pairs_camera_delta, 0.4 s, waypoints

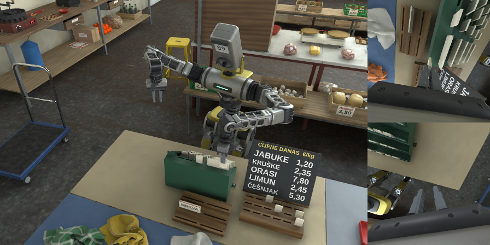R -148 -128 1633, 0 81 59, -99 8 -12, 24. L 185 173 1344, 0 81 59, 35 -55 76, 5. Base. Camera 1235, 0 -81 -59

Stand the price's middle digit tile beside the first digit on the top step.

R: position x=+0 y=+0 z=+0 | L: position x=-125 y=-56 z=+67 rotation rx=+0.0 ry=-0.1 rz=+0.1 grip=-5 | base forward=+0 left=+0 turn_left=+0.0
